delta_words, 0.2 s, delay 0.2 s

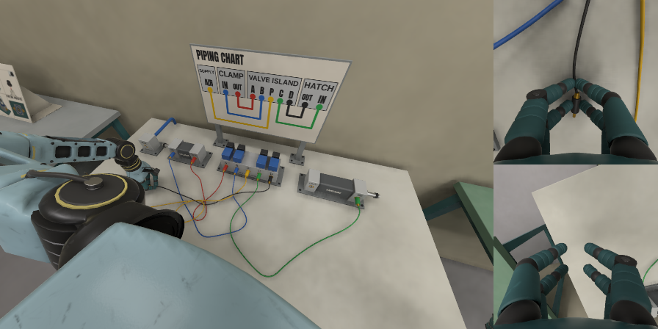R 502 462 -80, 0 100 0, -83 0 56, 23, tips 19 -20 131, 19 20 131, -19 20 131, -19 -20 131. L -410 602 366, 0 100 1, -15 0 -99, 0, tips 18 6 132, 19 -8 132, -19 -11 130, -19 12 130. Base. Head 34 52. Camera 618, 0 78 62, 100 0 0

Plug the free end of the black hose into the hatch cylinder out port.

R left 1 up 1 away 1 tipaway 0t500500500i500500500m500501501r500500500 L right 27 up 49 near 6 cw 6t500472480i500540469m500536474r500463474 B500500500
